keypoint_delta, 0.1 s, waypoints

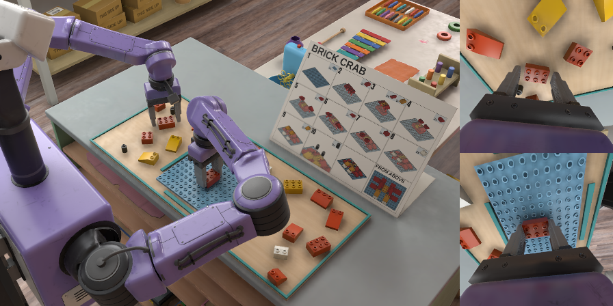R -52 968 944, 0 100 0, -69 0 -73, 46. L -186 970 1178, 0 100 0, -96 0 -28, 62. Base. Camera 1004, 0 68 73, 100 0 0

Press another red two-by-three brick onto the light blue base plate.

R500514500493500493507500507 L500506500500500501500500499
